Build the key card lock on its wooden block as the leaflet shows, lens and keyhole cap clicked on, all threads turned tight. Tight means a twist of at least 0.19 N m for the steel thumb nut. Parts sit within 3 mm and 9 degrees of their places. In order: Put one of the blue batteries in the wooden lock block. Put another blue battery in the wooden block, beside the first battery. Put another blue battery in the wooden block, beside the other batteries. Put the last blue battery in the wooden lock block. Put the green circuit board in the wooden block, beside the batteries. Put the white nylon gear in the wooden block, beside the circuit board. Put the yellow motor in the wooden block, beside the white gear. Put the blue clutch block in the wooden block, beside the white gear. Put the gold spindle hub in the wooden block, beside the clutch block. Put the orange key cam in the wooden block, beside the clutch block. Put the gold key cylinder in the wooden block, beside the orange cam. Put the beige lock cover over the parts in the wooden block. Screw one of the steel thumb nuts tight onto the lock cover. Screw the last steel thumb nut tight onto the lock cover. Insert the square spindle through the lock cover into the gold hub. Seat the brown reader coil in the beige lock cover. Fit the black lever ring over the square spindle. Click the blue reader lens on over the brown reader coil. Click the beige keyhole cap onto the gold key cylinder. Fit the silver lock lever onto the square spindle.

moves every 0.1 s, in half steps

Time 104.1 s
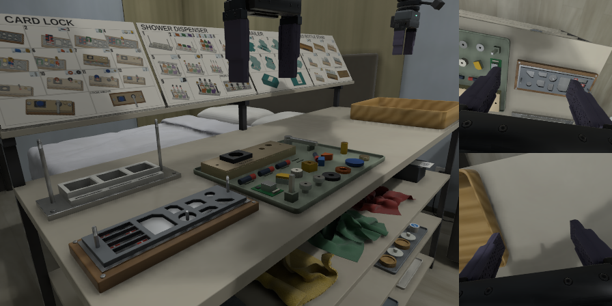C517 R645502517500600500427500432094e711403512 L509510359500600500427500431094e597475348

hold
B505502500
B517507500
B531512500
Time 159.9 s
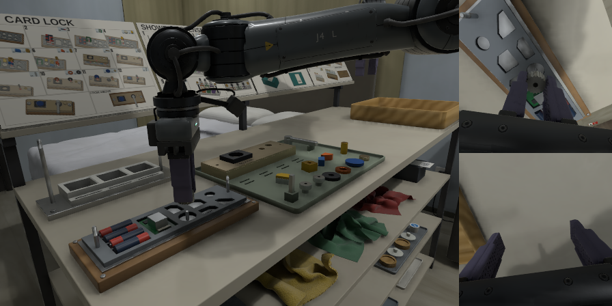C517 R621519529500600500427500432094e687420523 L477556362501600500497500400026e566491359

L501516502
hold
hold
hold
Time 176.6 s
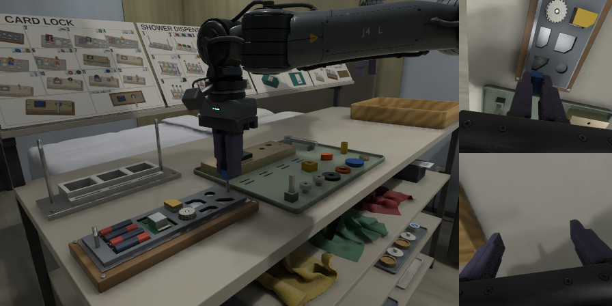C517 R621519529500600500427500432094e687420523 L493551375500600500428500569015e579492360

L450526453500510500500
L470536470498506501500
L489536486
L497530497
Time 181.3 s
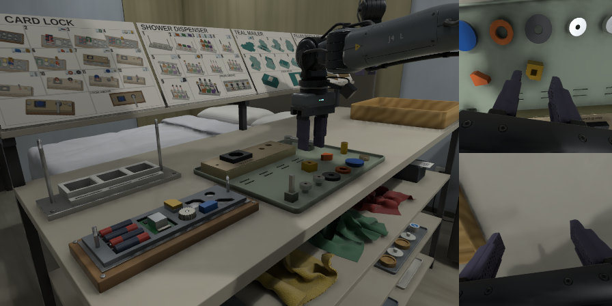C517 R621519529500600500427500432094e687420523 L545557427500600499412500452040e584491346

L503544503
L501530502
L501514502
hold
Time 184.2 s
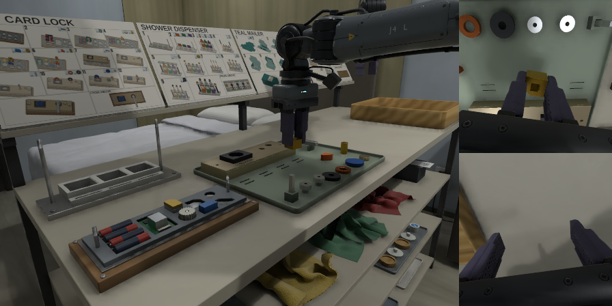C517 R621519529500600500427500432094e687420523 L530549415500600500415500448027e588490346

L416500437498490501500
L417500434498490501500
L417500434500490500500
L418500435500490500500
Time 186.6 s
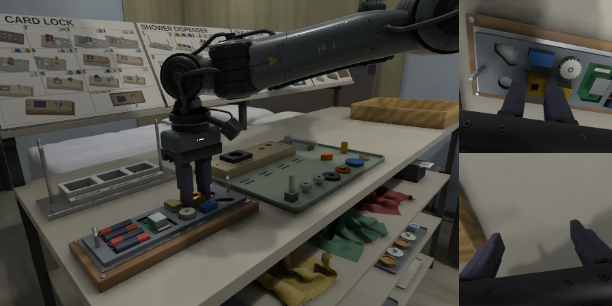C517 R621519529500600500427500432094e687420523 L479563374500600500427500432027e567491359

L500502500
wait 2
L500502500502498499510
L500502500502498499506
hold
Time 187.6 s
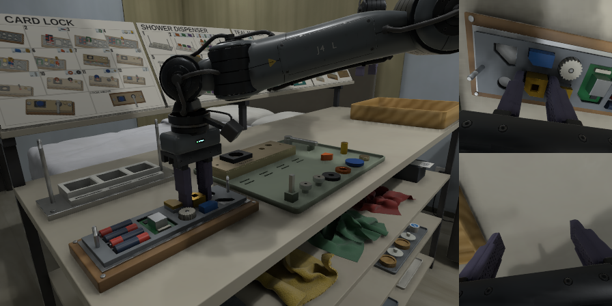C517 R621519529500600500427500432094e687420523 L479564374500600501427501431033e567491360

L500482500
L504464502499502498500
L509444508
L525448524500510500500
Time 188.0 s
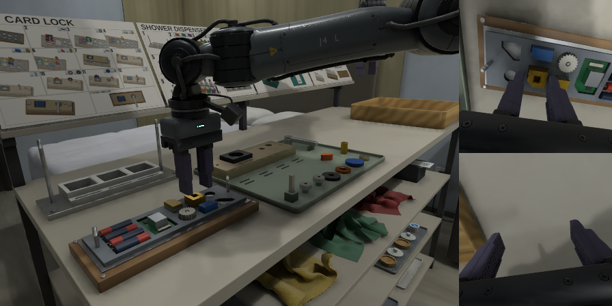C517 R621519529500600500427500432094e687420523 L480556375501600500427500432033e569491359

L549470543500522500500
L564490556500530500500
L567500556500534500500
L566500557500536500503
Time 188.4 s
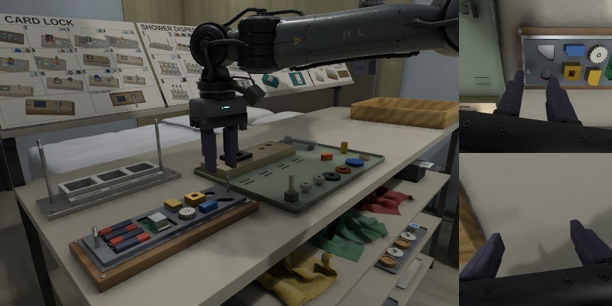C517 R621519529500600500427500432094e687420523 L493552386500600500414500449033e579492357

L566500557500534500500
L566500557500534500500
L566500557502534499500
L566500557502534499500
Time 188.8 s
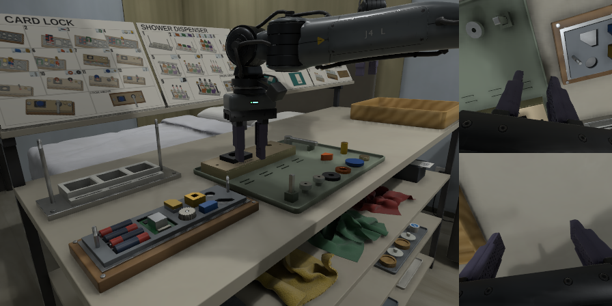C517 R621519529500600500427500432094e687420523 L508552399500600500404500473036e586491354

L564500559500536500500
L566502557500536500500
L564500556502534499500
L566500557502534499500
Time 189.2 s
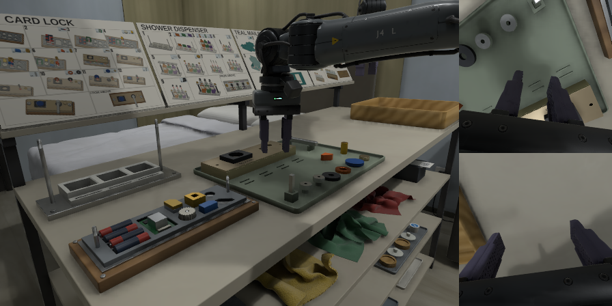C517 R621519529500600500427500432094e687420523 L522552412500600500400500501036e588491350

L566500557500534500500
L564500556500534500500
L566500557502534499500
L565500560502534499500
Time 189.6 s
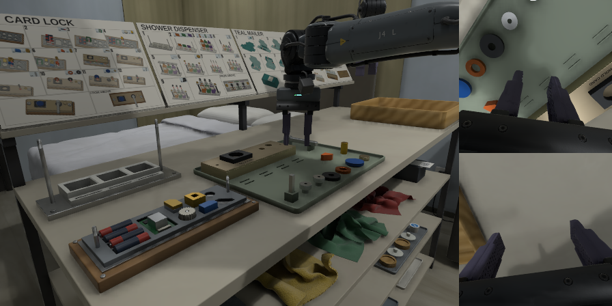C517 R621519529500600500427500432094e687420523 L537552425499600500404500527036e585491349

L566500557500534500500
L564500556500536500500
L566500557500536497500
L566504557500534497500
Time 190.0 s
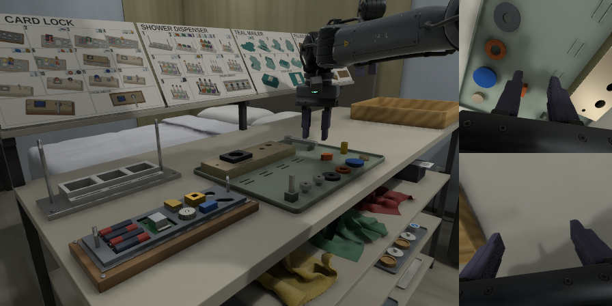C517 R621519529500600500427500432094e687420523 L552552437500600500415500552036e581492353

L564508556502530499500
L549522543500522500500
L525544524500510500500
L506550508
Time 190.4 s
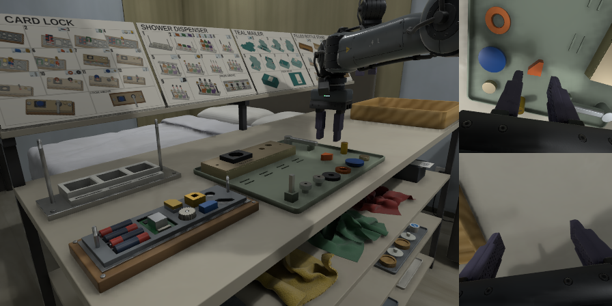C517 R621519529500600500427500432094e687420523 L562557447500600499425500566036e577492359

L502538499
L500522500
L500508500
hold
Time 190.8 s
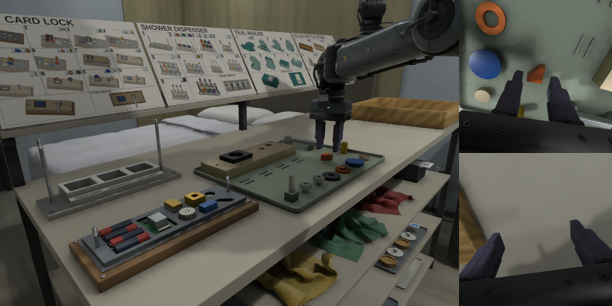C517 R621519529500600500427500432094e687420523 L563563447500600500425500566036e576492360

hold
hold
hold
L500510500
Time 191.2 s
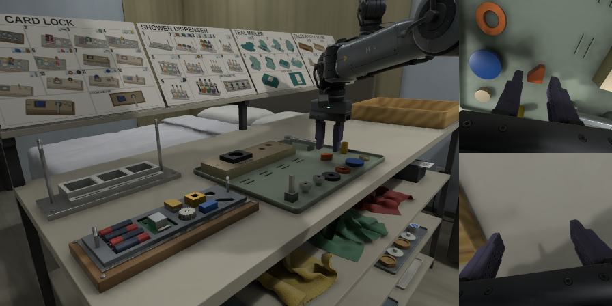C517 R621519529500600500427500432094e687420523 L563563447500600500424500566036e576492360

L500522500500502500500
L500524500
L500520500502500499478
L500512500
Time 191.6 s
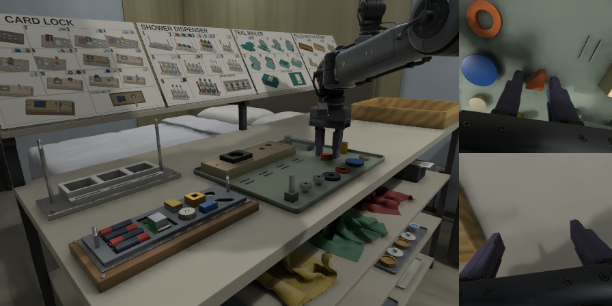C517 R621519529500600500427500432094e687420523 L563568447500600500425500566036e574492360

L500504500500500500500
L500500500
hold
hold
L500498500
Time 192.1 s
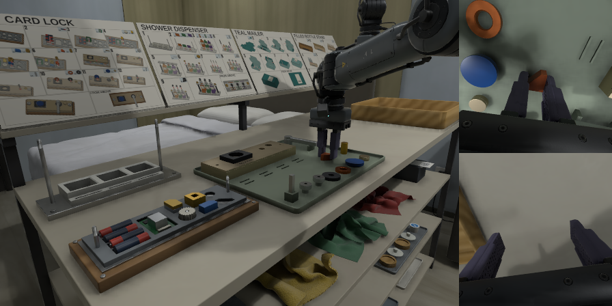C517 R621519529500600500427500432094e687420523 L563568447500600500425500566023e574492360

L500486500
L500472500
L497452497
L494434492500498500500
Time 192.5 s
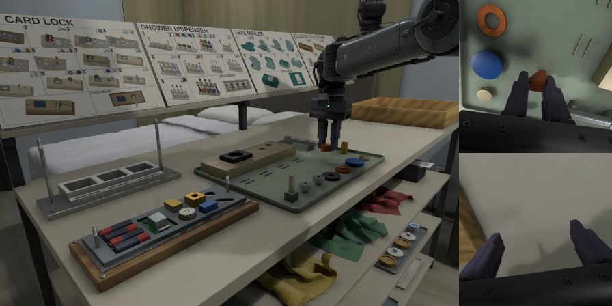C517 R621519529500600500427500432094e687420523 L562560446500600501425500566023e576492359

L478430479500486500500
L462440461498472501500
L449460448498452501500
L442482442500436500500
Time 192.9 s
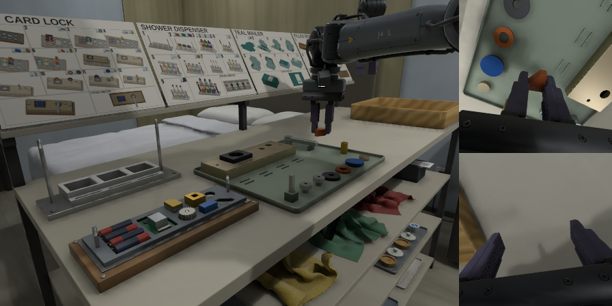C517 R621519529500600500427500432094e687420523 L553548437500600501409500542023e582492353

L442494442500428500500
L443498443500426500500
L443500443498426501500
L444500442498426501500
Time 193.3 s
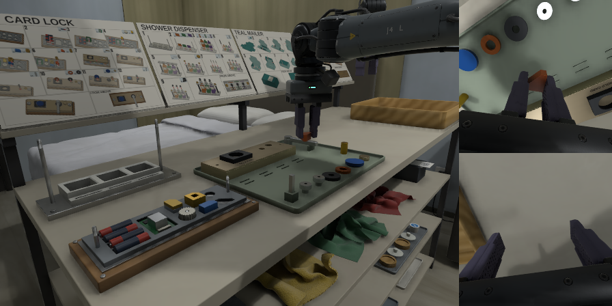C517 R621519529500600500427500432094e687420523 L540548424500600500401500486023e586491347

L443500443500426500500
L444502445500426500500
L444500445500426500500
L443500443498426501500
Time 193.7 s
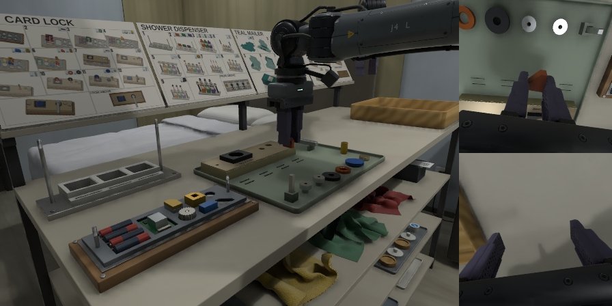C517 R621519529500600500427500432094e687420523 L527548412500600501425501434023e589490346

L446500444498426501500
L446500444500426500500
L444500445500426500500
L444500445497426500500
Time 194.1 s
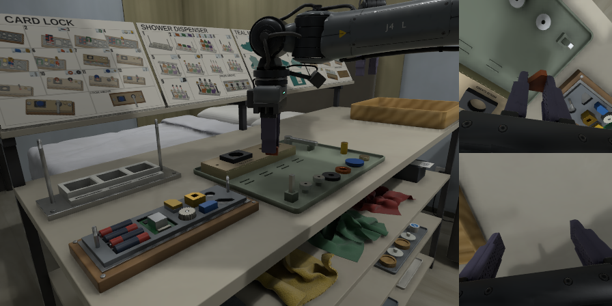C517 R621519529500600500427500432094e687420523 L515548399500600500474500404023e590491348

L443500443498426501500e474504509
L443500443500426500500
L444500445500426500500
L444500445498426501500
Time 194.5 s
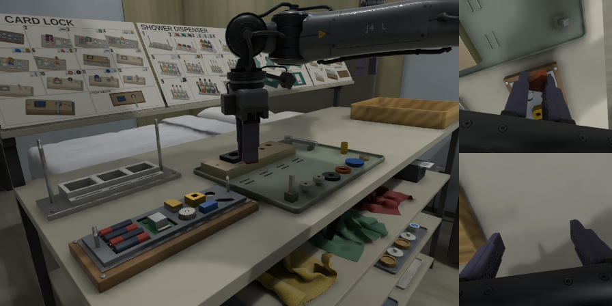C517 R621519529500600500427500432094e687420523 L504548388500600501524500403023e584491351

L443500443498428501500
L444508445500432500500
L460530461500456500500
L479548478500480500500
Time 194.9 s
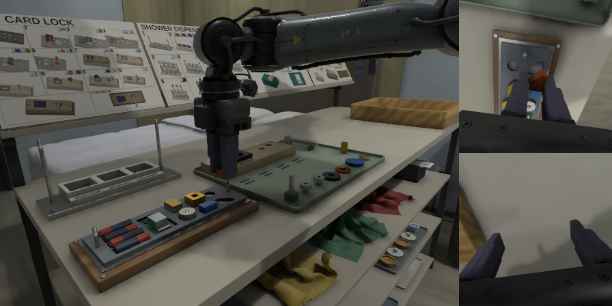C517 R620519529500600500427500432094e687420523 L492553376500600501567500426023e577492356

L494550492
L499540498498500501500
L500526500
L500514500
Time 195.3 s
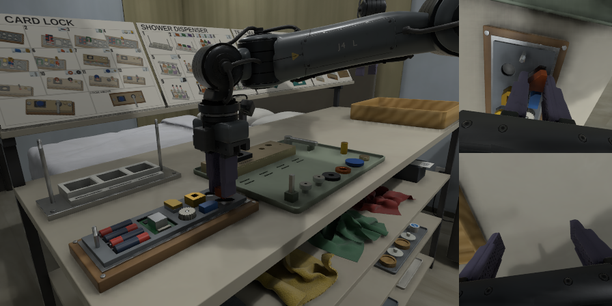C517 R621519529500600500427500432094e687420523 L492560376500600500569500427023e577492362

L501506502
hold
L500500500
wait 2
L500506500
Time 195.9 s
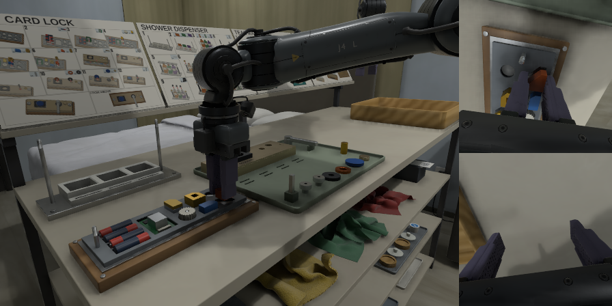C517 R621519529500600500427500432094e687420523 L492561376500600500568500427023e577492363

L500512500
L498514501
L498514501
hold
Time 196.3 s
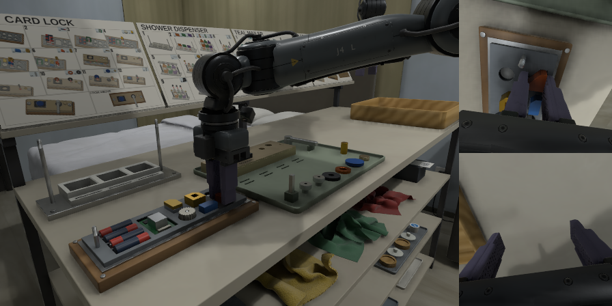C517 R621519529500600500427500432094e687420523 L492564376500600500568500427023e577491365

hold
hold
hold
L501500502500498500510
L501500502500498500507
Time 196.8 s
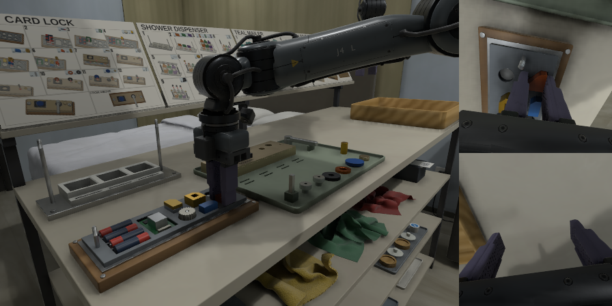C517 R621519529500600500427500432094e687420523 L492564376500600500569500428023e577491365

L500500500
hold
hold
hold
L500498500
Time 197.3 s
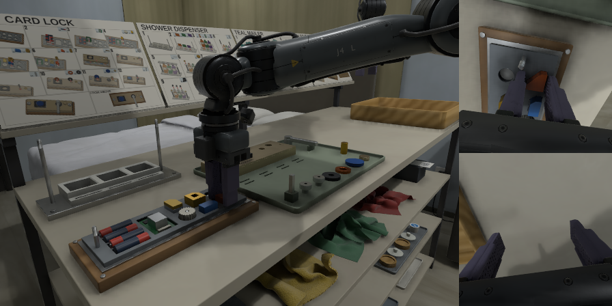C517 R621519529500600500427500432094e687420523 L492564376500600500569500428030e577491365

L500488500
L500472500
L500450500
L507436505
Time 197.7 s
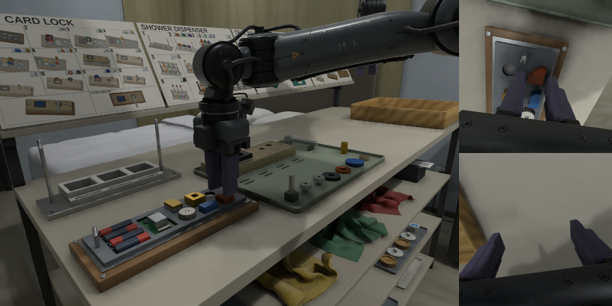C517 R621519529500600500427500432094e687420523 L492557376500600500569500428030e577492360

L531448529499504498500
L557470554499506498500
L573488569500506500500
L576498572502506499500
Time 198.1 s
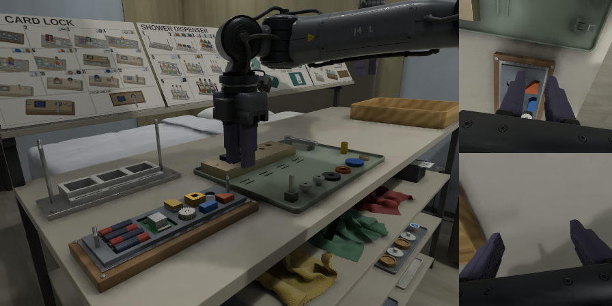C517 R621519529500600500427500432094e687420523 L503549386499600499566500425030e581491350

L576500572502506499500
L577500574500506500500
L577500574500508500500
L576500572502508499500
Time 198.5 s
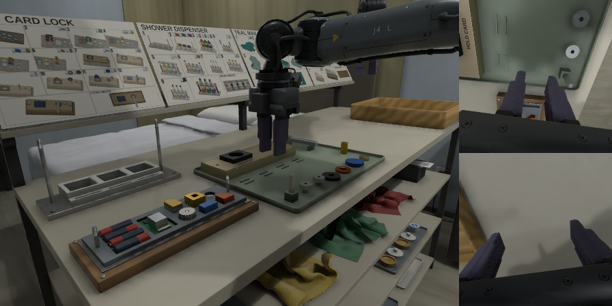C517 R621519529500600500427500432094e687420523 L520550403499600499562500422030e582491345

L577500574502506499500
L575500575502506499500
L574500574502508499500
L577500574502508499500
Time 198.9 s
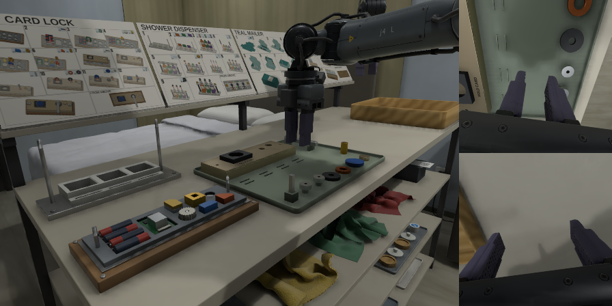C517 R621519529500600500427500432094e687420523 L537550419500600500558500419030e578491345

L577498574500506500500
L576498572500506500500
L577500574502508499500
L578500576502508499500
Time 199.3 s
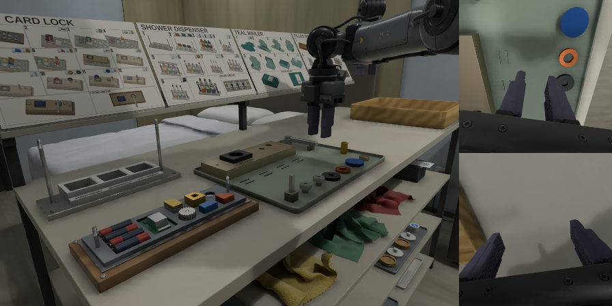C517 R621519529500600500427500432094e687420523 L554550435499600500554500416030e574491353

L577498574502506499500
L575498575502506499500
L577500574499508498500
L573504569500508500500
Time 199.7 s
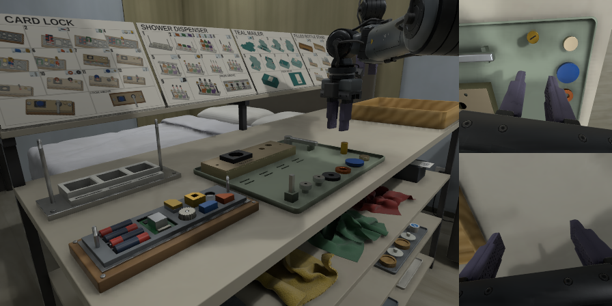C517 R621519529500600500427500432094e687420523 L572550452500600499549499413030e575491368

L548524549
L525546524
L511544507
L503532500502500499500
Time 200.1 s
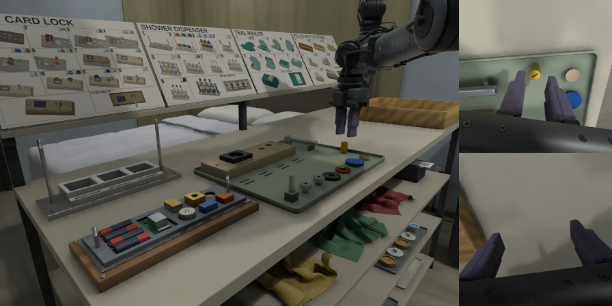C517 R621519529500600500427500432094e687420523 L579557459500600499547500412030e585490375

L498516501
hold
hold
hold
hold
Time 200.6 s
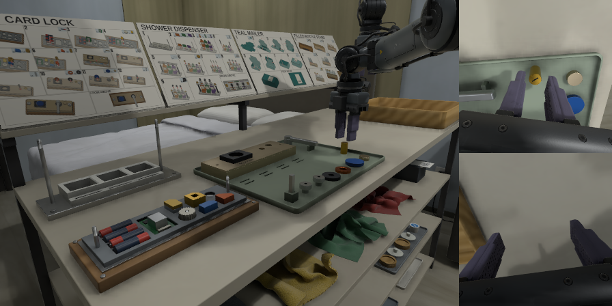C517 R621519529500600500427500432094e687420523 L579559459500600500547500412030e587489375

Le491504492
Le486504486
Le486504486
L500502500
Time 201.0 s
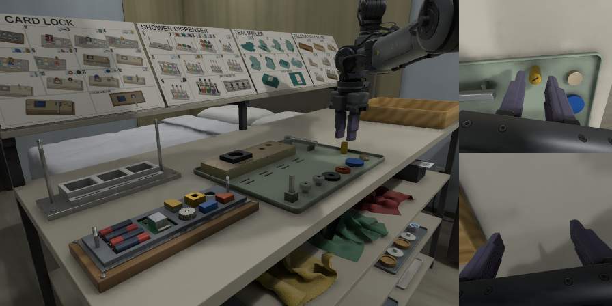C517 R621519529500600500427500432094e687420523 L579559459500600500547500412030e584490373

L499508498e496502493
L499514498500502500500e501500494
L499520498e506500501
L500522500e510500502
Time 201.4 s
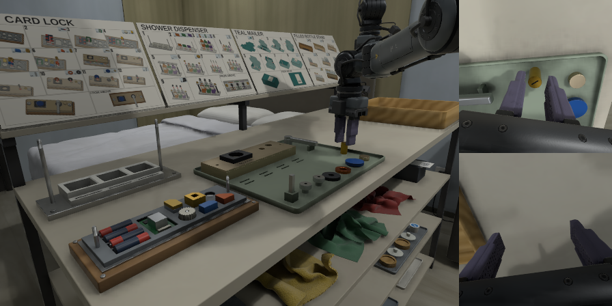C517 R621519529500600500427500432094e687420523 L579563459500600500547500412030e585490372

L500518500e507498502
L500514500e505498503
Le504500502
hold
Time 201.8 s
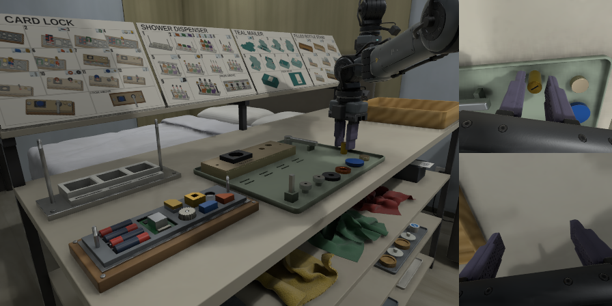C517 R621519529500600500427500432094e687420523 L579565459500600500547500411030e586490373

hold
L500500500500500500480
hold
hold
hold
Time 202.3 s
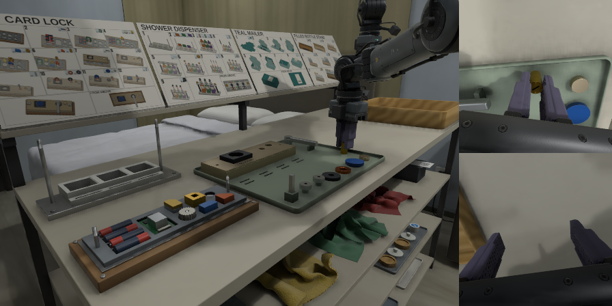C517 R621519529500600500427500432094e687420523 L579565459500600500547500411018e586490373

hold
hold
L500496500
L500486500
L497468500
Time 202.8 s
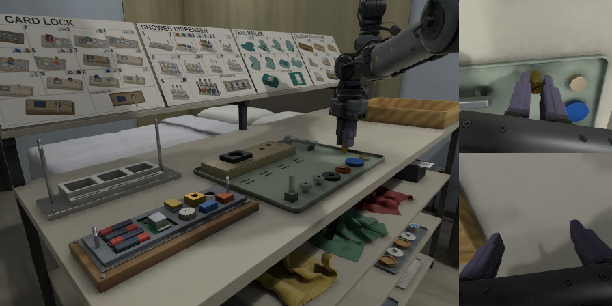C517 R621519529500600500427500432094e687420523 L579563459500600500547500412018e585490373

L493446495
L484432487499498498500
L464436472499494498500
L447450458500488500500
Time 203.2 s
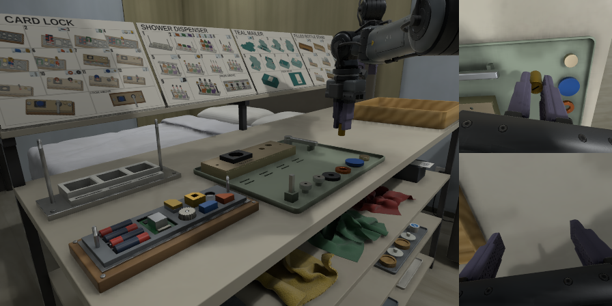C517 R621519529500600500427500432094e687420523 L573549455500600501550500413018e578491368

L433472444498482501500
L424490436497476500500
L418496435500472500500
L417500434500472500500
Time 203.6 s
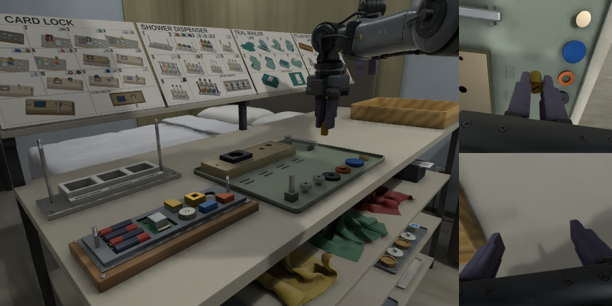C517 R621519529500600500427500432094e687420523 L556546441500600501565500424018e574492357

L418500433498472501500
L418500433498472501500
L417500434500472500500
L417502434500472500500
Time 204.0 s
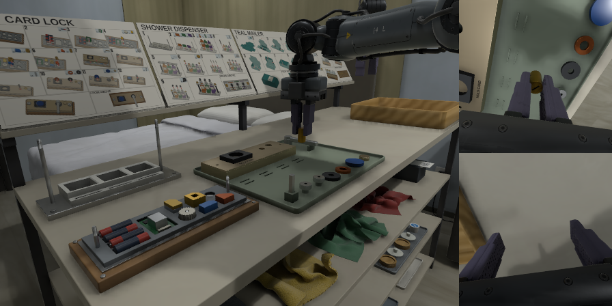C517 R621519529500600500427500432094e687420523 L537547425501600500580500440018e576491349

L418500435498472501500
L418500435498472501500
L420500434498472501500
L420500434500472500500
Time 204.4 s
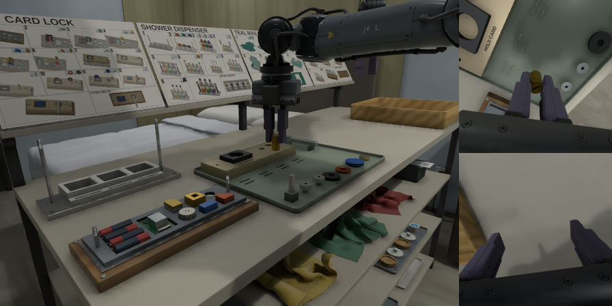C517 R621519529500600500427500432094e687420523 L521547412501600500590500457018e578491348

L417500434500472500500
L418500435498472501500
L417498434498472501500
L417498434498472501500
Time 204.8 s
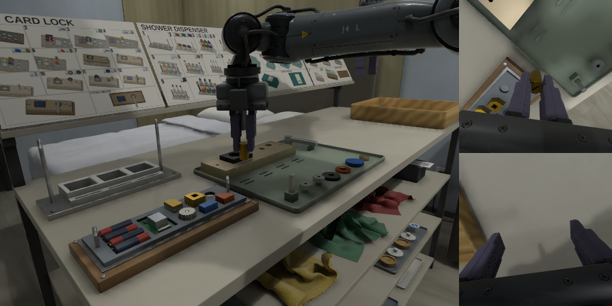C517 R621519529500600500427500432094e687420523 L501547396501600500598499480018e575492352

L418500435498472501500
L425508440500474500500
L445526455500482500500
L468542474498492501500
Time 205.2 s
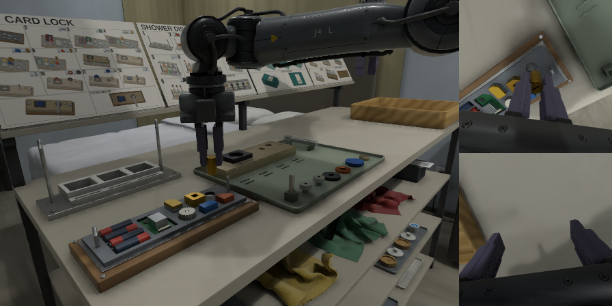C517 R620519529500600500427500432094e687420523 L487549385501600500600499496018e568491358

L488544492
L497536500
L501524502
L501512502
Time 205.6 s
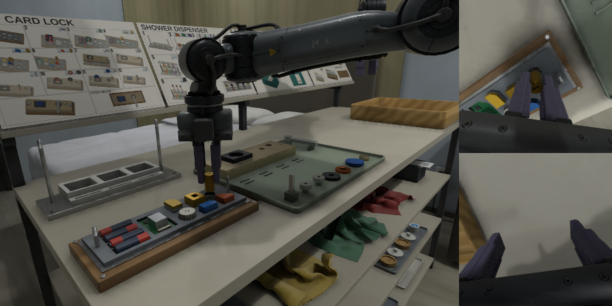C517 R621519529500600500427500432094e687420523 L485558384500600500600500497018e568491364

L500504500
hold
L500500500
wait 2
L498504501
L498506501498500501500
